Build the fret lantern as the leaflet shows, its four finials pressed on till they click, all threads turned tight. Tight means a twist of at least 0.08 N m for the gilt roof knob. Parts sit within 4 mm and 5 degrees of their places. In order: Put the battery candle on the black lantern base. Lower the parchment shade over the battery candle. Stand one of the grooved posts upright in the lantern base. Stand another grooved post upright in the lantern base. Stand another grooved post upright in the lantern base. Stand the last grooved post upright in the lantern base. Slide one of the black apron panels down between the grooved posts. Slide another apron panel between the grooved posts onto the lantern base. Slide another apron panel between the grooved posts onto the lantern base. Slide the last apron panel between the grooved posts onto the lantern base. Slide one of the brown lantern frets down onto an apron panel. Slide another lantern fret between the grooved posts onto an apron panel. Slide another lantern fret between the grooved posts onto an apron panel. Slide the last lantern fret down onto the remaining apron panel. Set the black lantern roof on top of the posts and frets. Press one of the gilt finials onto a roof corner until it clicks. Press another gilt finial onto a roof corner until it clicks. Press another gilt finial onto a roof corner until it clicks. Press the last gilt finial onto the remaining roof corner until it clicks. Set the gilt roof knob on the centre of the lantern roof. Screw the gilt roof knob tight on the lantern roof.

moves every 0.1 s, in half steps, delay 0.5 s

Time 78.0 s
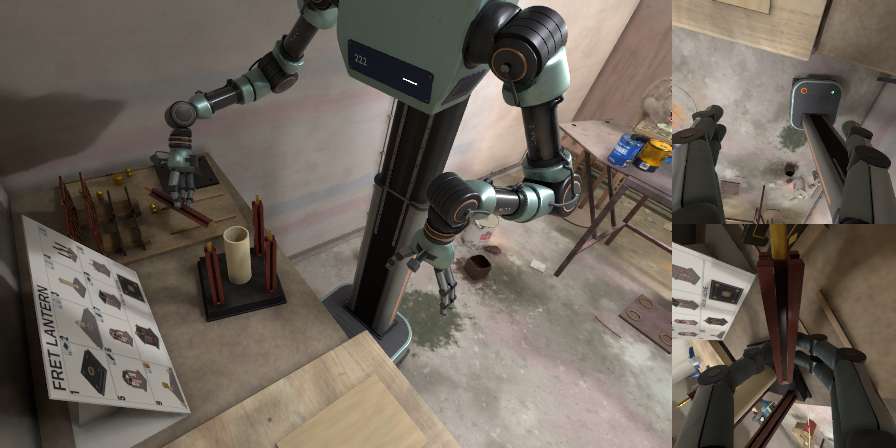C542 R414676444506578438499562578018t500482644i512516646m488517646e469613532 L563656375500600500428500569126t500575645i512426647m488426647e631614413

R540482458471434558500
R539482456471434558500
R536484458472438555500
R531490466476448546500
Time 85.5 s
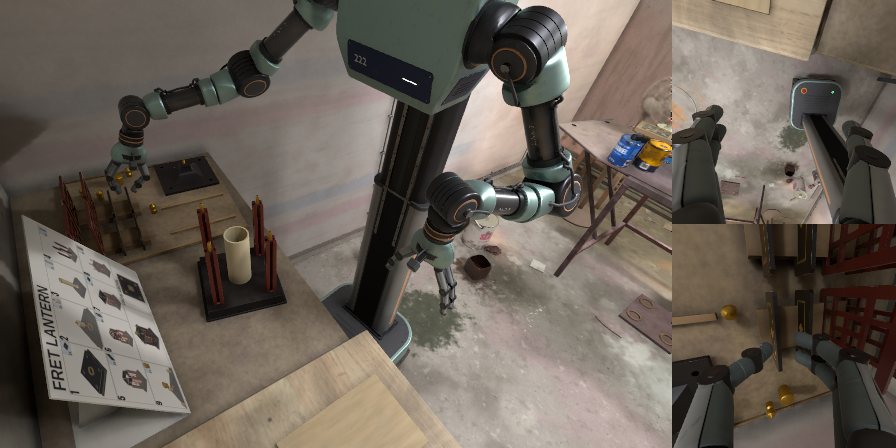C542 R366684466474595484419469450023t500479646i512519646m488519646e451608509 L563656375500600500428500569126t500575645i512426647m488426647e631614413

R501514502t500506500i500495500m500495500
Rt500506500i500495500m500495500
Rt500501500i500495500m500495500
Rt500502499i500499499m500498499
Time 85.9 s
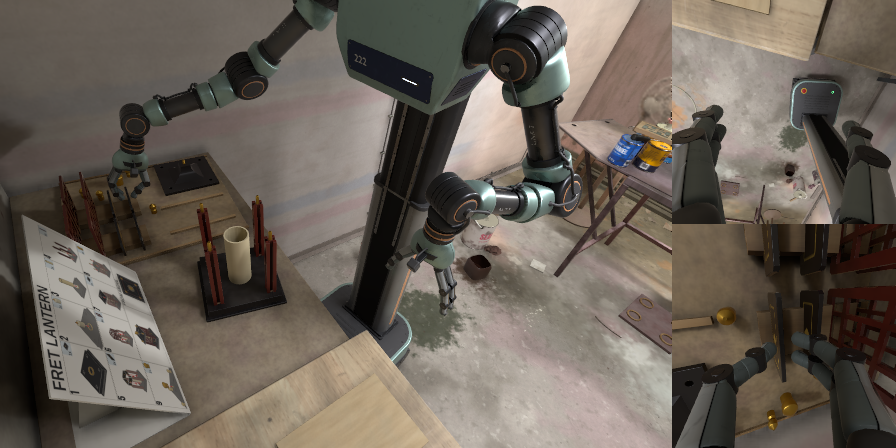C542 R366690465475596485419470450015t500484646i512516646m488515647e450608504 L563656375500600500428500569126t500575645i512426647m488426647e631614413

Rt500506497i500497498m500496498
Rt500510495i500495497m500495497
R501494502m500494497
R501474502t500509496i500494498
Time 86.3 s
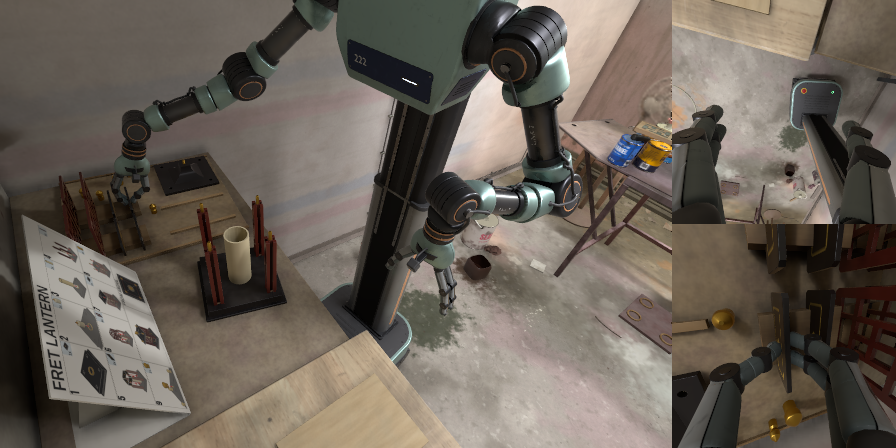C542 R366694465474595485419470450004t500490646i512511647m488511647e449607502 L563656375500600500428500569126t500575645i512426647m488426647e631614413

R503452501
R514432501499504498500
R529422502498510497500
R548414500498516497500
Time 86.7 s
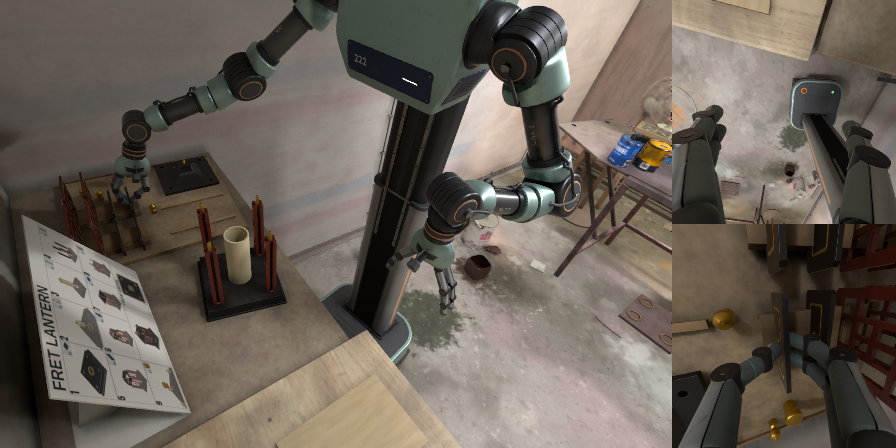C542 R366694465474596485419470450003t500490646i512510646m488510647e449607502 L563656375500600500428500569126t500575645i512426647m488426647e631614413

R564406500499522494500
R575402498498526492500
R581398497498528492500
R589396497498530492500
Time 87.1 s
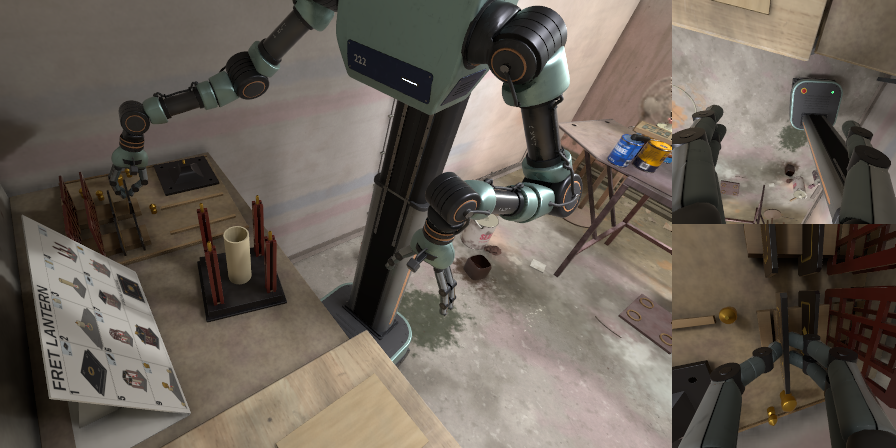C542 R367685465475596485418471451002t500491645i512510646m488510646e451608508 L563656375500600500428500569126t500575645i512426647m488426647e631614413

R589396497499532491500
R587396498498532489500
R582402499497530490500
R569422499498524492500
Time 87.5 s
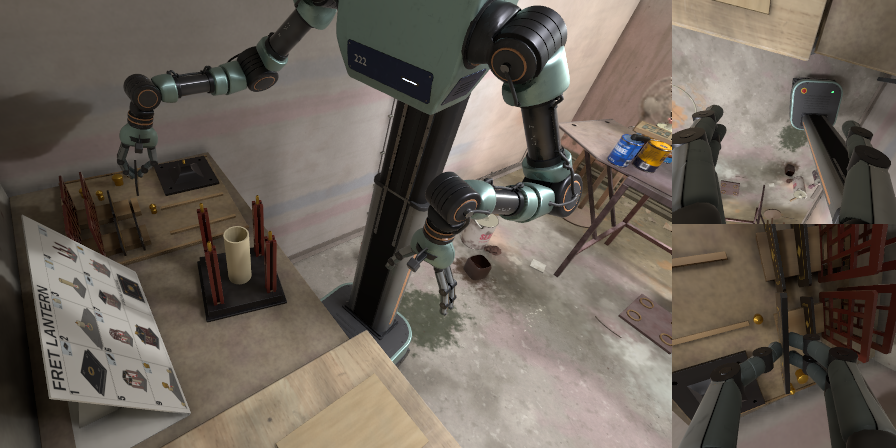C542 R379666465476596488411473464002t500491645i512510646m488510646e455608523 L563656375500600500428500569126t500575645i512426647m488426647e631614413

R553442499499518494500
R531466501500512496500
hold
R502496499
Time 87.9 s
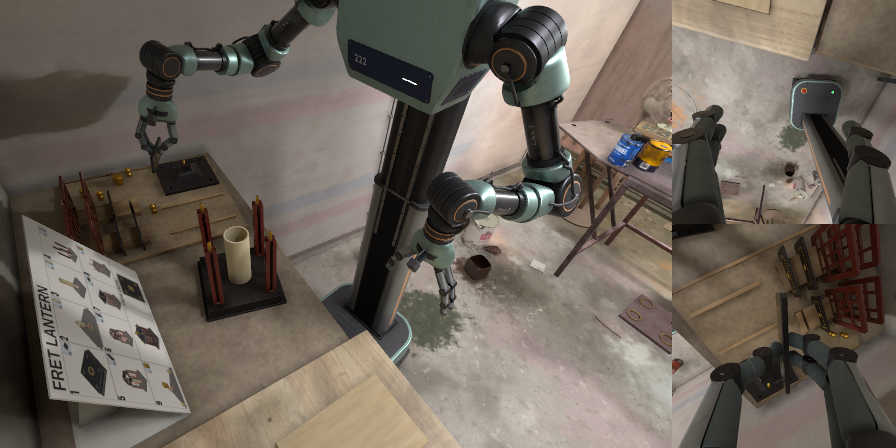C542 R398645465479597492404478485002t500491645i512510646m488510646e454602534 L563656375500600500428500569126t500575645i512426647m488426647e631614413

hold
hold
B499501505
B497505516
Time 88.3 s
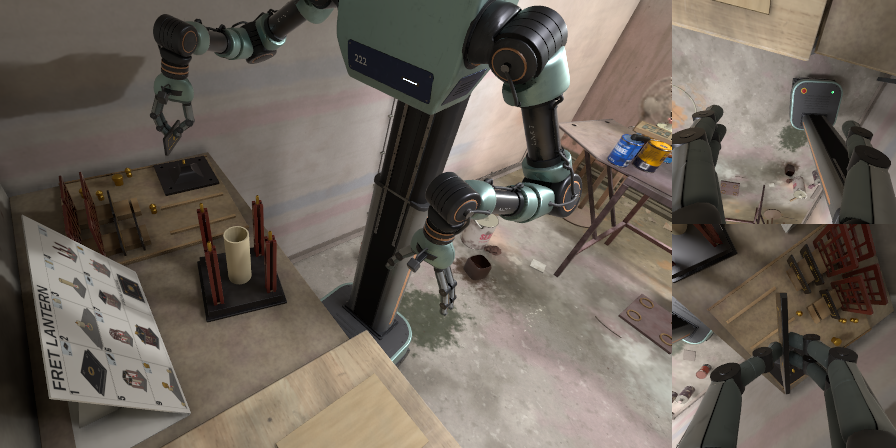C542 R409632465482598494402482499002t500491645i512510646m488510646e451596539 L563656375500600500428500569126t500575645i512426647m488426647e631614413

B493509531
B490514546
R511494498 B488517557
B486519565
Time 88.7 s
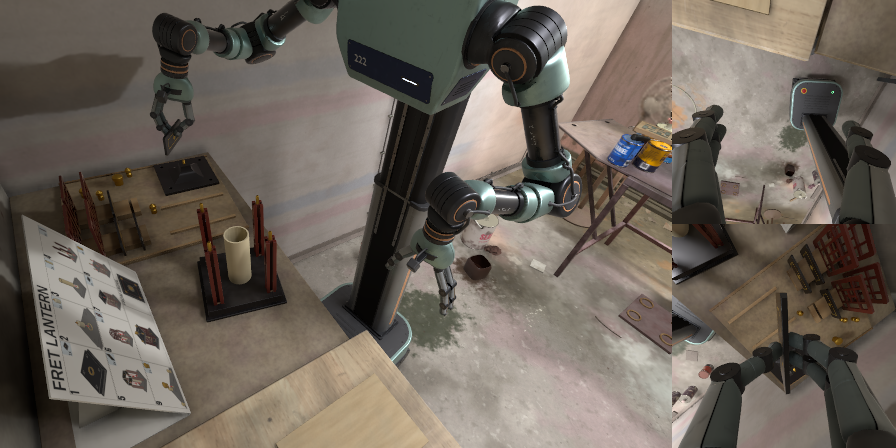C542 R409632465482598494402482500002t500491645i512510646m488510646e451596538 L563656375500600500428500569126t500575645i512426647m488426647e631614413

B484520571
B484521573
B484520573
B485519569
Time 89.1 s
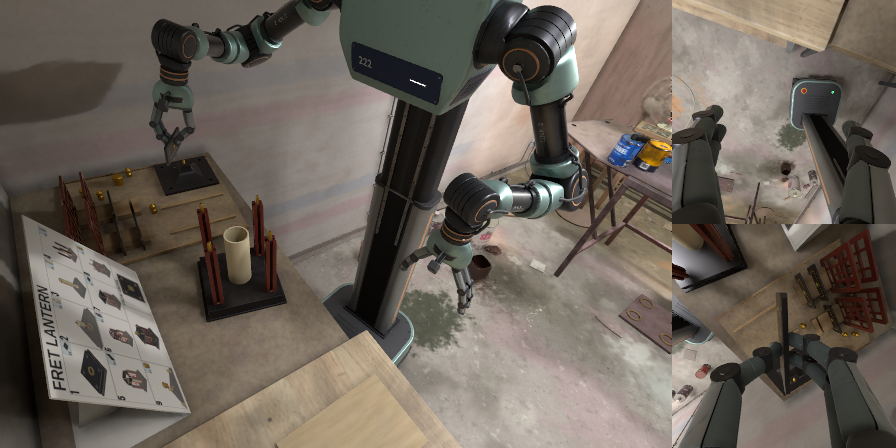C542 R414632452483598492402483491002t500491645i512510646m488510646e450596529 L575656376501600500422501562126t500575645i512426647m488426647e640614419

B487517560
B490514550
B493510536
B496506522
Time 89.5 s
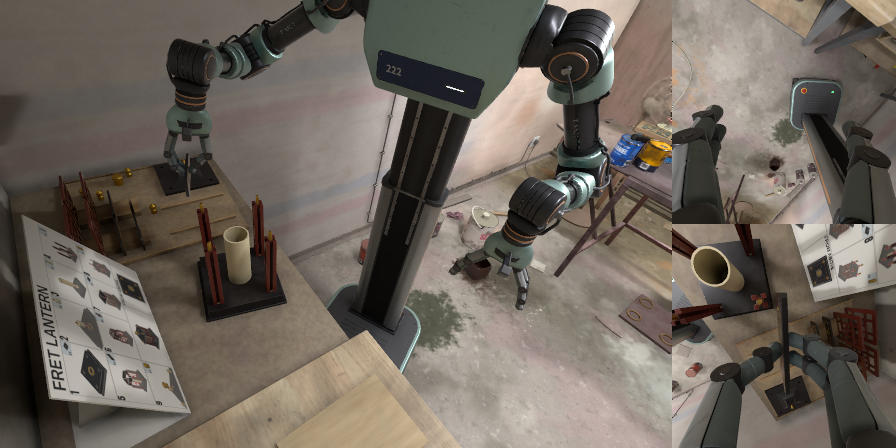C542 R433632422485598489406482471002t500491645i512510646m488510646e452596505 L606656380500600500411500545126t500575645i512426647m488426647e660614436

B498503508
hold
hold
hold
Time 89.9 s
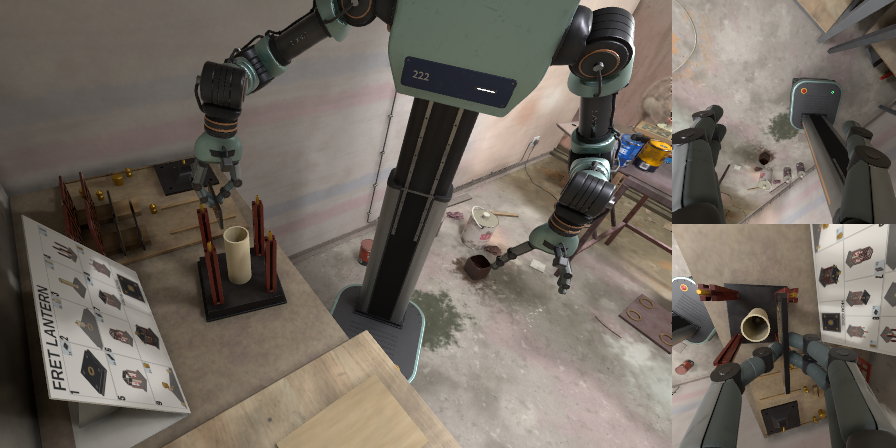C542 R454632400487598486413482455002t500491645i512510646m488510646e457596484 L632656390500600500404500528126t500575645i512426647m488426647e675614455

Rt500508497i500493497
hold
hold
hold
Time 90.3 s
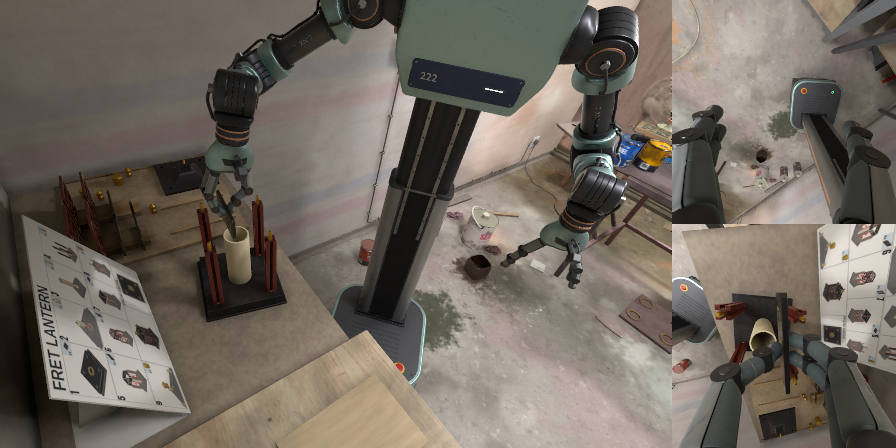C542 R459632395488598486415482451002t500491645i512510646m488510646e459596480 L637656393500600500403500524126t500575645i512426647m488426647e677614459

hold
R514496517501504502500
R530494531503506501500
R547494549504510502500
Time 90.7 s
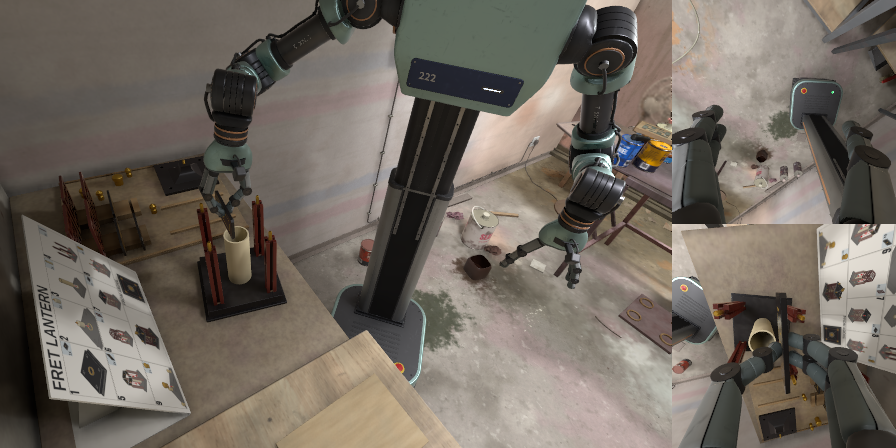C542 R459632395488598486415482451002t500491645i512510646m488510646e459596480 L637656393500600500403500524126t500575645i512426647m488426647e677614459

R556496558504514502500
R557502559505514501500
R549510553505512501500
R534518536504508500500
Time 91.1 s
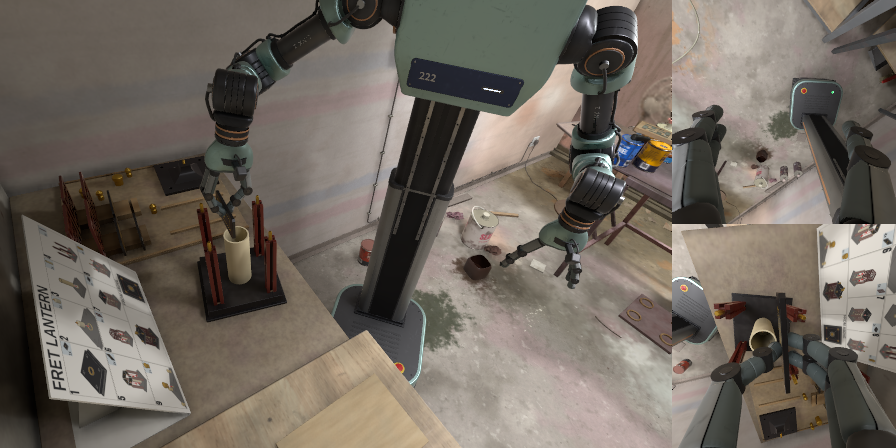C542 R460632396487598486414482452002t500491645i512509646m488510646e459596481 L637656393500600500403500524126t500575645i512426647m488426647e677614459

R521520520503504501500
R509512508
hold
hold
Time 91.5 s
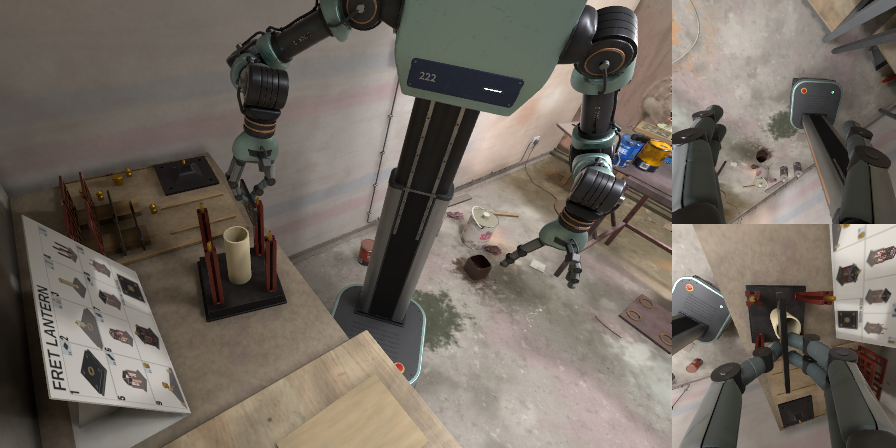C542 R470632408484598490411482459002t500491645i512509646m488510646e458593487 L637656393500600500403500524126t500575645i512426647m488426647e677614459

hold
hold
R501500502502502496500
R501504502504502491500
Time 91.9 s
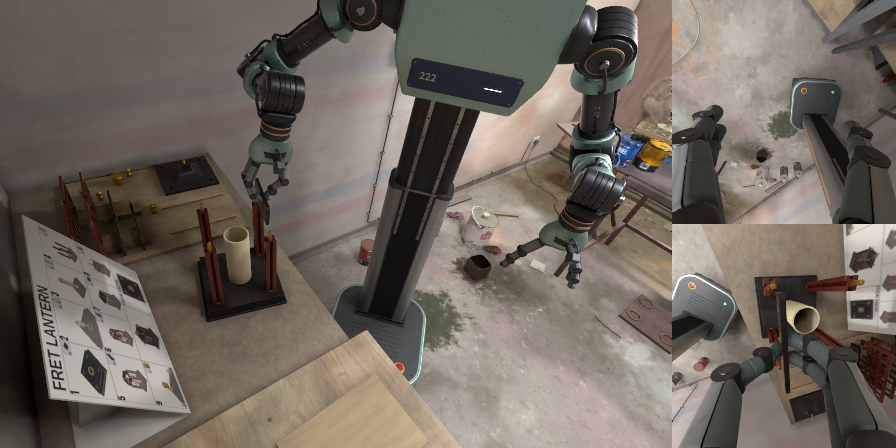C542 R475636413483598493409482462002t500491645i512509646m488510646e463598490 L637656393500600500403500524126t500575645i512426647m488426647e677614459

R500506500504502491500
R501508502503502494500
R501508502
R501510502
R501510502
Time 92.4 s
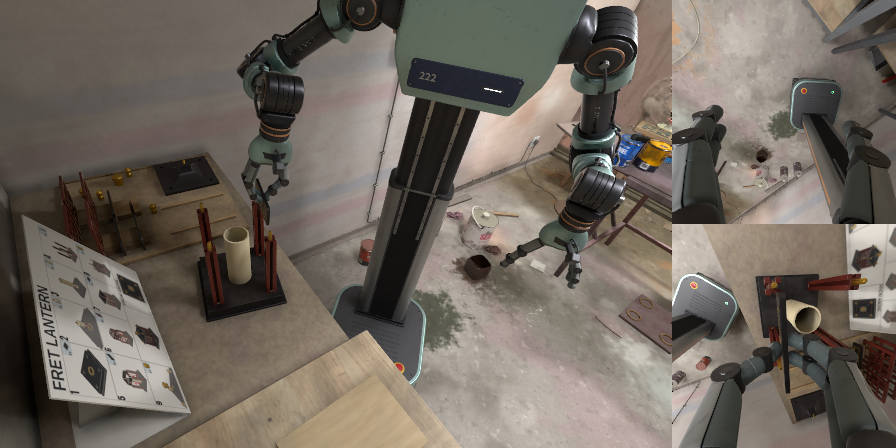C542 R475636413485599494409484463002t500491645i512509646m488510646e463599490 L637656393500600500403500524126t500575645i512426647m488426647e677614459

R504510502
R501510502
R501510502
R501508502
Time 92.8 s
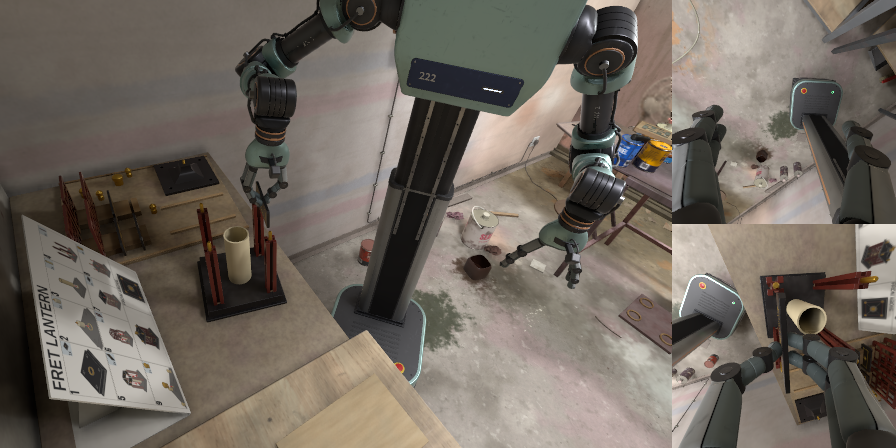C542 R475638413489599496408489463002t500491645i512509646m488510646e462598490 L637656393500600500403500524126t500575645i512426647m488426647e677614459

R501508502
R501510502
R501510502
R501510502
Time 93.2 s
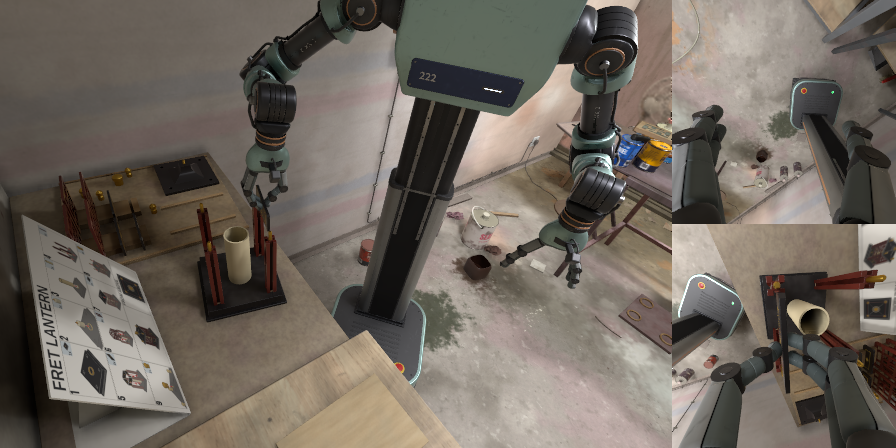C542 R475641413489599496408489463002t500491645i512509646m488510646e464600490 L637656393500600500403500524126t500575645i512426647m488426647e677614459

R501508502
R502508503
R502510503
R501510502
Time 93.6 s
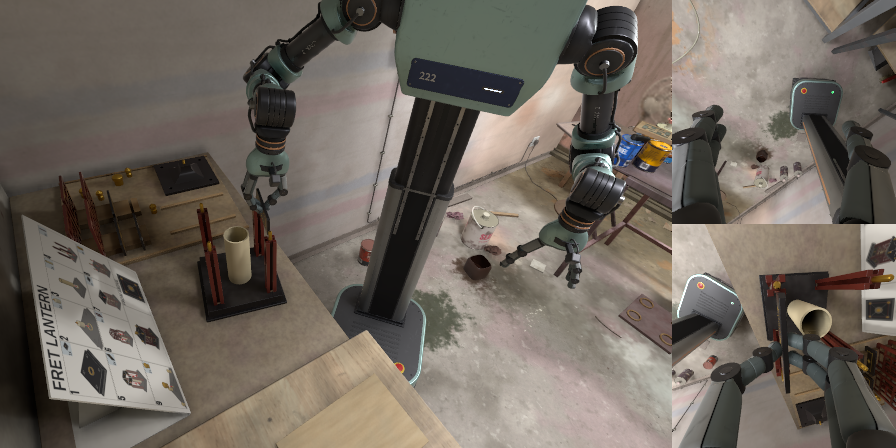C542 R475643413489599496408489463002t500491645i512509646m488510646e466602491 L637656393500600500403500524126t500575645i512426647m488426647e677614459

R500510500
R501508502
hold
hold
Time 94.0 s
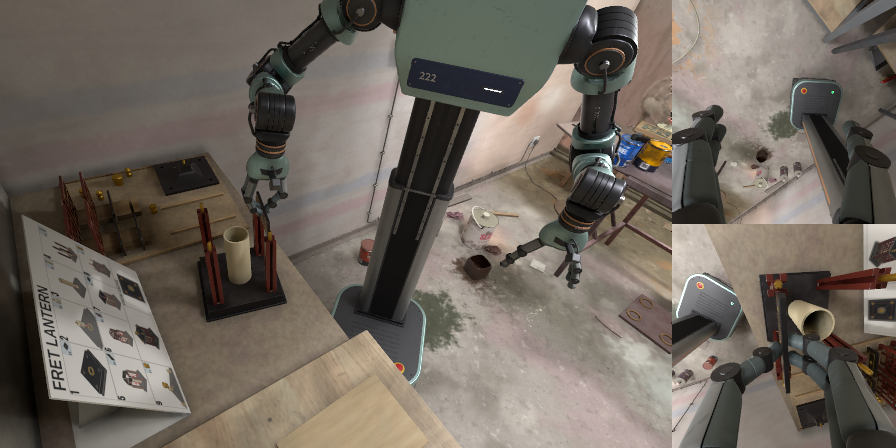C542 R475645413489599496408489463002t500491645i512509646m488510646e468604491 L637656393500600500403500524126t500575645i512426647m488426647e677614459

hold
R501518502
R501538502499500503500
R503548501496500509500
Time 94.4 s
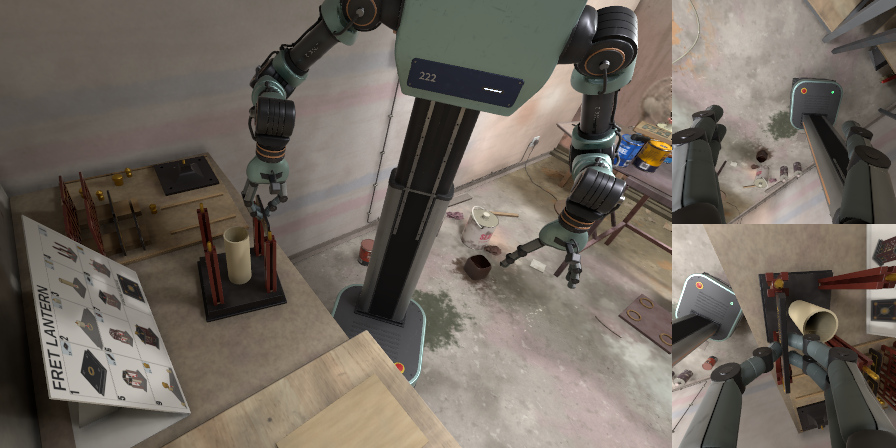C542 R475648413489599496408489463002t500491645i512509646m488510646e470605492 L637656393500600500403500524126t500575645i512426647m488426647e677614459

R504548502494500513500
R506544503493500516500
R505540504493500520500
R504540502491500521500
R502540503490500519500
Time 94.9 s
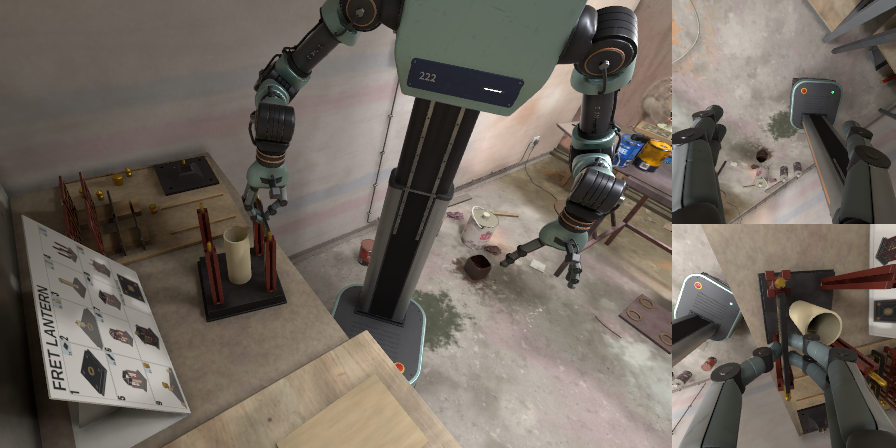C542 R475652413489599496408488463002t500491645i512509646m488510646e474608493 L637656393500600500403500524126t500575645i512426647m488426647e677614459

R502542503492500518500
R501544502495500515500
R501548502496500509500
R501552502
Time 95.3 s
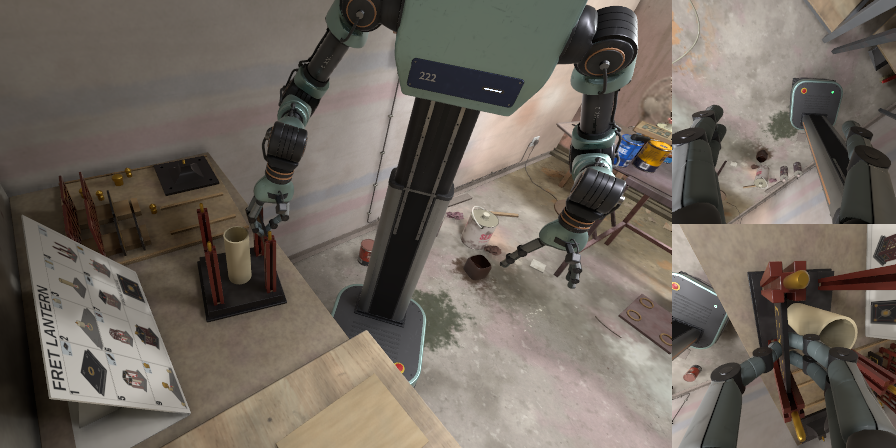C542 R476662413477597491410476464002t500491645i512509646m488510646e490617496 L637656393500600500403500524126t500575645i512426647m488426647e677614459

R498554501
R498552501
R500544500
R500534500
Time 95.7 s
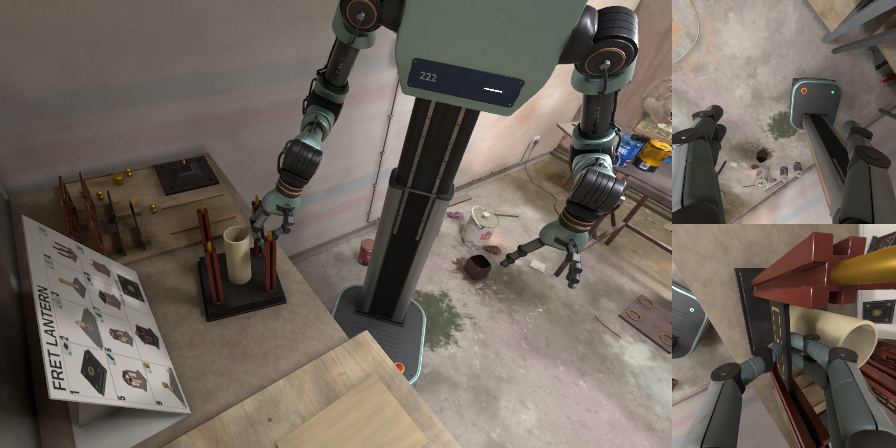C542 R476671413465593486414463466002t500491645i512510646m488510646e506621500 L637656393500600500403500524126t500575645i512426647m488426647e677614459

R500526500
R498518501
hold
R498502501
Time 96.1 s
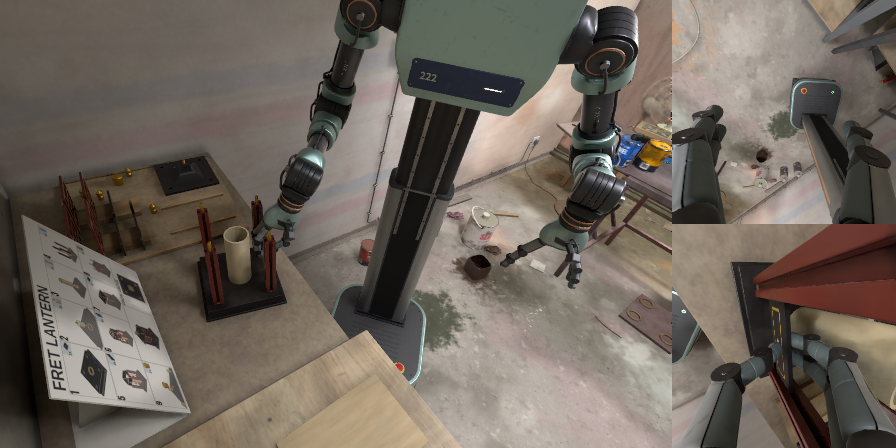C542 R476683413464592486414461466002t500491645i512510646m488511647e511622499 L637656393500600500403500524126t500575645i512426647m488426647e677614459

hold
hold
R498500501t500504499i500496499m500496499
R498502501t500501500i500499500m500499500
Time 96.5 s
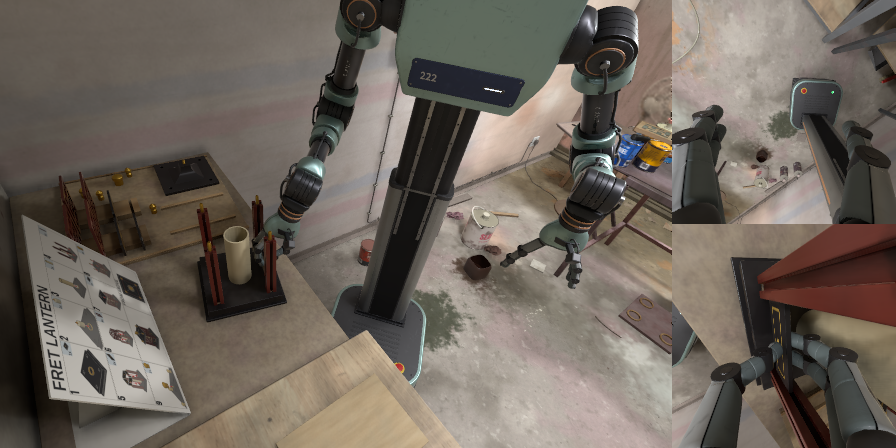C542 R476689413464592485414461466002t500491645i512510646m488511647e513622498 L637656393500600500403500524126t500575645i512426647m488426647e677614459

R498500501t500498500i500501500m500501500
Rt500497500i500503500m500503500
R500498500t500496499i500504499m500504499
R501492502t500494500i500504500m500504500
R504474502i500502500m500502500
R505454504i500501500
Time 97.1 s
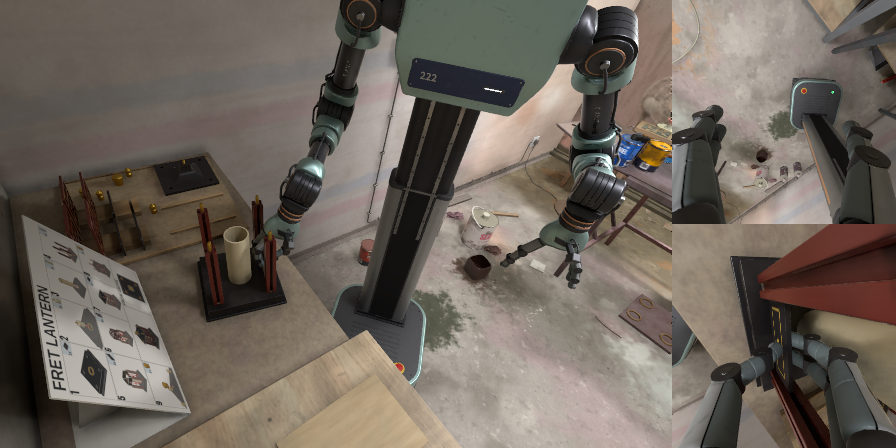C542 R476689413464592485414461466003t500491646i512511647m488511647e513622498 L637656393500600500403500524126t500575645i512426647m488426647e677614459

R504438502t500499500
R501432502t500496500i500504500m500504500
R498432501502498499500
R495432499
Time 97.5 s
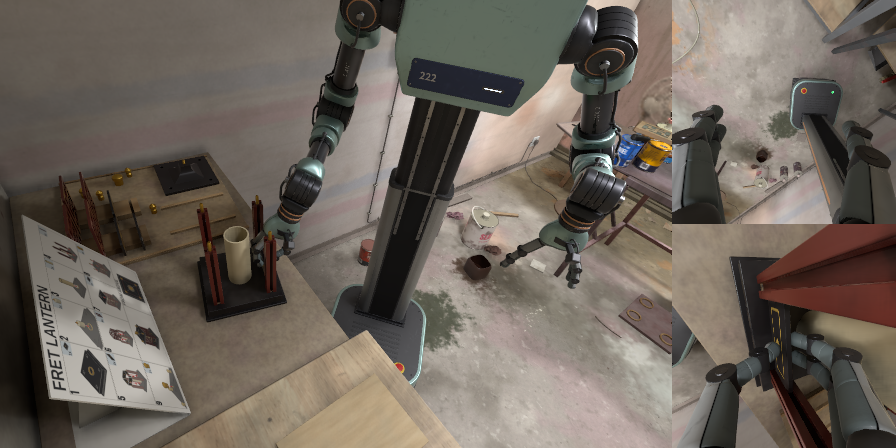C542 R476689413464592485414461466011t500486645i512514646m488515647e513622498 L637656393500600500403500524126t500575645i512426647m488426647e677614459

R491432496502496499500i500502500
R485428495503494498500
R473414490505490497500
R461404485508484493500
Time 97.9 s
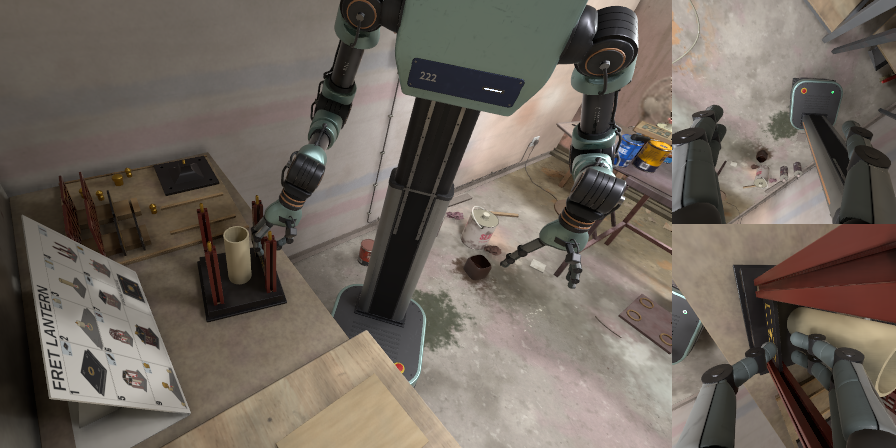C542 R476677413464592485414461466016t500483645i512516647m488516647e510621500 L637656393500600500403500524126t500575645i512426647m488426647e677614459

R450418485509480492500
R441436486511478491500
R441450486511478491500
R445462485511480491500
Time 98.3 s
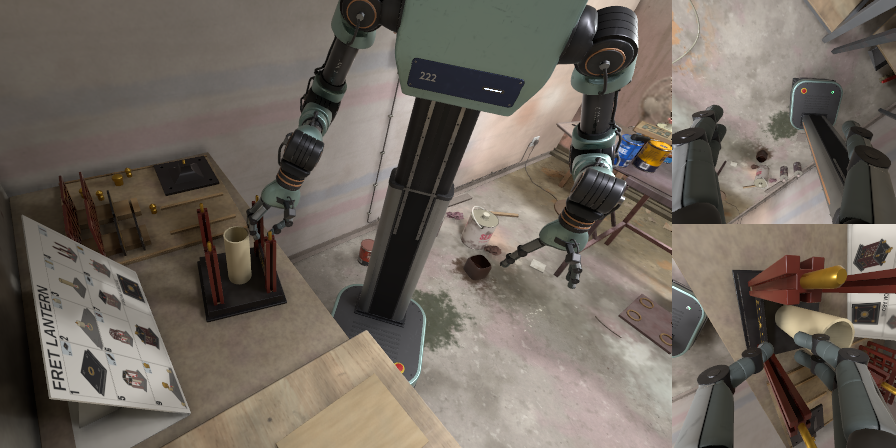C542 R475662412465593485415462463022t500480646i512519647m488519647e500619499 L637656393500600500403500524126t500575645i512426647m488426647e677614459

R455478489509482492500
R475488496
hold
hold
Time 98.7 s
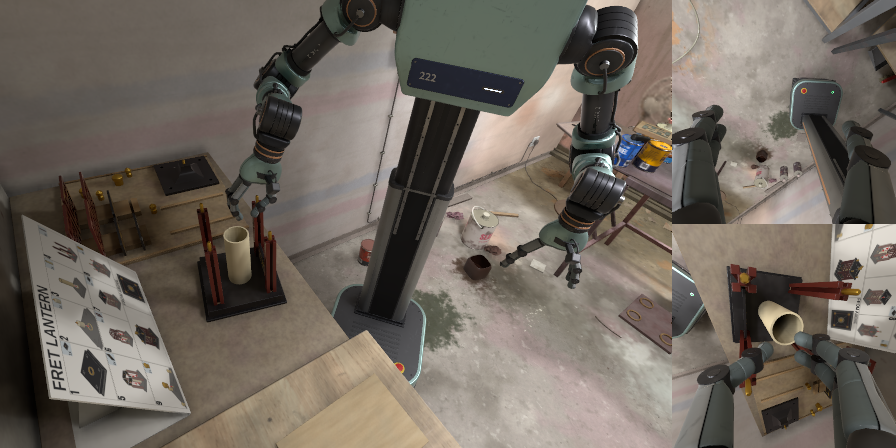C542 R465645409471595487420469449023t500480646i512519647m488519647e468603493 L637656393500600500403500524126t500575645i512426647m488426647e677614459

hold
hold
hold
B502496494
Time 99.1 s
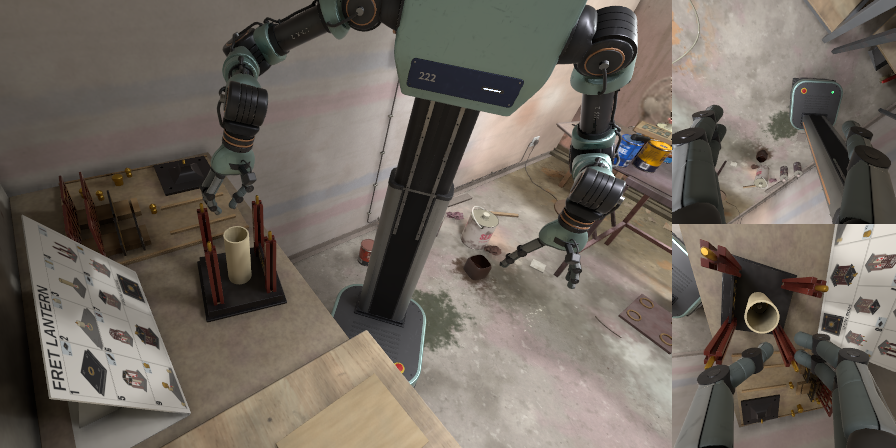C542 R455640406478597490425477438023t500480646i512519647m488519647e455587490 L637656393500600500403500524126t500575645i512426647m488426647e677614459

B507485479
R498500501499500498500 B513470461
B517460449
B519456444
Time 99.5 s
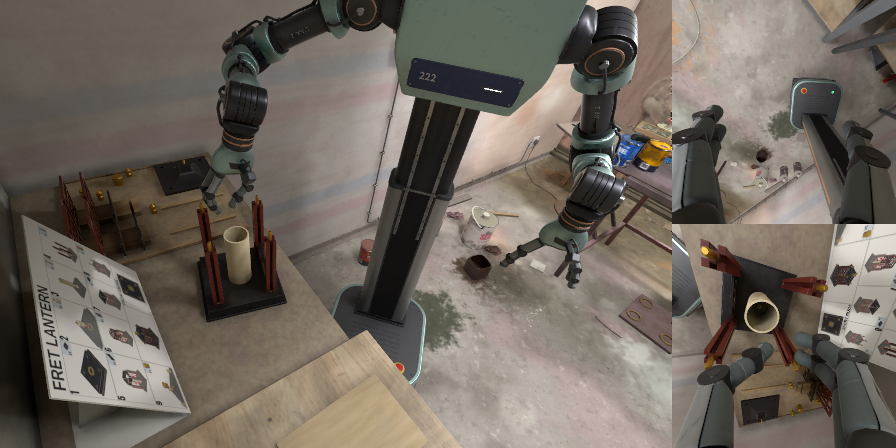C542 R455640406478597490425476438023t500480646i512519647m488519647e454587490 L637656393500600500403500524126t500575645i512426647m488426647e677614459

B517461449
B513471462
B506486480
hold
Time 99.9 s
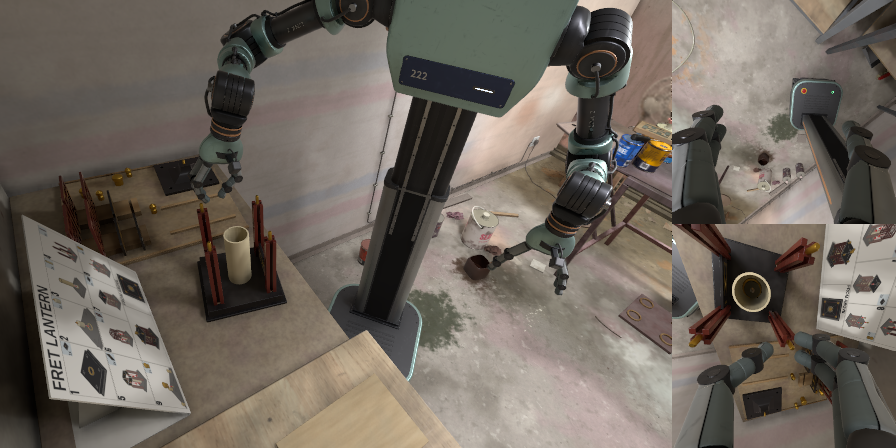C542 R444638415476597492421476444023t500480646i512519647m488519647e449587497 L624656388499600500405499532126t500575645i512426647m488426647e670614452

hold
hold
hold
hold
